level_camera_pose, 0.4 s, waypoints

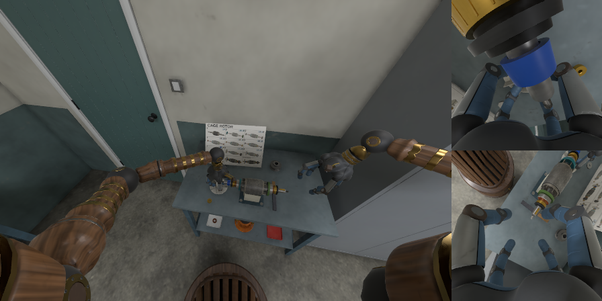R 396 608 379, -42 91 0, 28 13 95, 90, tips 0 -55 179, 55 0 179, 0 54 179, -54 0 179. L -49 865 525, 0 100 0, 19 0 -98, 40, tips 0 30 179, 30 0 179, 0 -30 179, -30 0 179. Base. Head 0 46. Camera 896, 0 72 69, 100 0 0
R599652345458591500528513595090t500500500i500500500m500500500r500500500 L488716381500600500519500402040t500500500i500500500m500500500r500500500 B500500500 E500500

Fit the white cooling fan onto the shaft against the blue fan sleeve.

R599652345458591501528512595090 L488716381500600500518500402013t500482493i475500489m500524489r525500489 E499501
